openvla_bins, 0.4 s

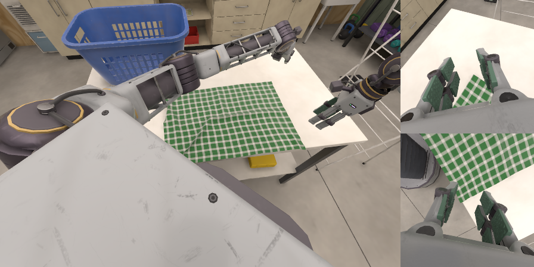R 433 -57 571, -19 40 90, 61 -67 43, 45. L 400 -378 772, 46 -14 88, 79 52 -34, 45. Camera 644, 0 -53 -85

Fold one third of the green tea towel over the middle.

128 143 152 128 128 128 101 128 143 152 128 128 128 101
